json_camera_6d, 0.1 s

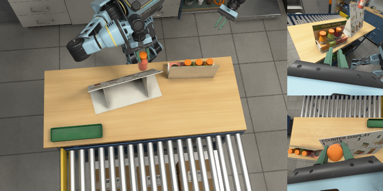R 1 -192 1723, 17 76 62, -93 34 -15, 40. L 443 -411 1972, -55 82 16, -78 -58 24, 16. Base. Camera 1897, 2 -37 -93
{"right": {"position": [0.001, -0.192, 1.723], "rotation": [0.324, 0.551, -0.769, -0.930, 0.335, -0.152], "gripper": 0.040}, "left": {"position": [0.443, -0.411, 1.972], "rotation": [-0.288, -0.006, -0.958, -0.782, -0.576, 0.239], "gripper": 0.016}, "base": [0.000, 0.000, 0.000]}

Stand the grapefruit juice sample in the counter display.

{"right": {"position": [0.038, -0.207, 1.761], "rotation": [0.326, 0.554, -0.766, -0.929, 0.339, -0.151], "gripper": 0.030}, "left": {"position": [0.444, -0.411, 1.972], "rotation": [-0.287, -0.007, -0.958, -0.782, -0.576, 0.239], "gripper": 0.016}, "base": [0.000, 0.000, 0.000]}
